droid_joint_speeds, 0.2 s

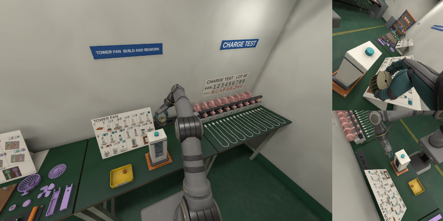R joints 11 39 -10 60 42 92 -108, 536 -38 292, 0 0 -100, 7 100 0, 43, tips 13 7 105, 21 63 105, 6 63 105. Torso joints 569. Base. Camera 21 127 776, 75 -29 -60, -36 -93 0

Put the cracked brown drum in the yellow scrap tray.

[-0.31, 0.06, 0.11, 0.33, 0.06, -0.61, 0.17, 0.65, 0.000, 0.000, 0.000, 0.000, 0.000, 0.000, 0.000, 0.000, 0.000, 0.000, 0.000, 0.000, 0.00]
